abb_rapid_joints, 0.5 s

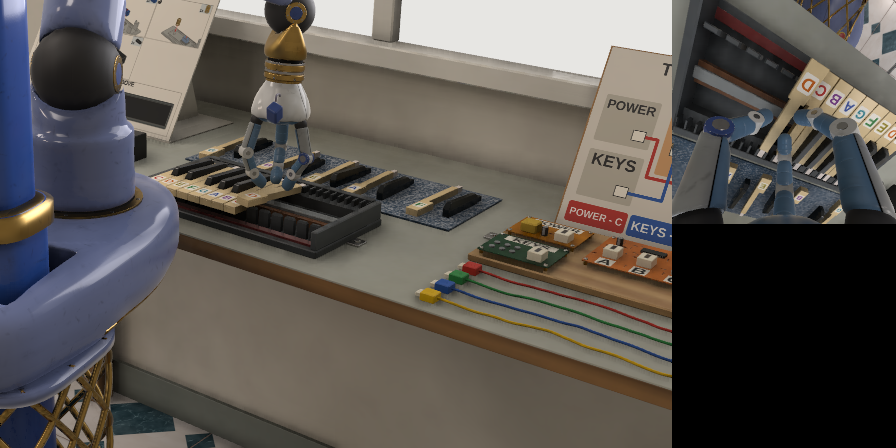R joints -16 30 -49 126 30 43 -129, 358 -153 70, -11 1 -99, 25 97 -1, 28, tips 0 -23 146, 18 11 147, -19 12 146. Torso joints 516. Base. Camera -1140 -750 611, 89 29 -35, 33 -94 5
MoveAbsJ [-16.0,30.4,-48.8,126.3,30.2,42.9,-129.1], vmax, fine, tool0;
g_MoveTo 28.4;
Set_thumb [0.0,-23.2,146.5];
Set_index [18.2,11.1,146.5];
Set_middle [-18.7,11.8,146.2];
Set_torso [515.6];
Set_base [0.0,0.0,0.0];

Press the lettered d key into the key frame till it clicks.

MoveAbsJ [-14.7,30.2,-49.9,127.2,30.5,43.0,-132.3], vmax, fine, tool0;
g_MoveTo 29.4;
Set_thumb [0.0,-22.9,146.5];
Set_index [19.5,11.6,146.9];
Set_middle [-19.2,12.0,146.2];
Set_base [0.1,0.0,0.0];
